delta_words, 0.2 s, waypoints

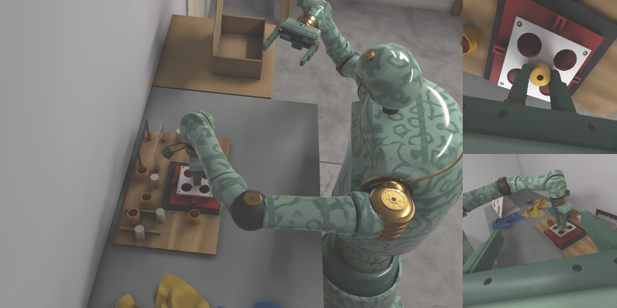R 206 908 1178, -52 11 -84, -85 1 53, 110. L -31 1161 913, 0 100 0, -9 0 100, 27. Camera 1234, 4 75 65, 100 -6 0

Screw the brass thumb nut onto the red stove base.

R right 0 L left 1 down 2 near 1 cw 26 close 27
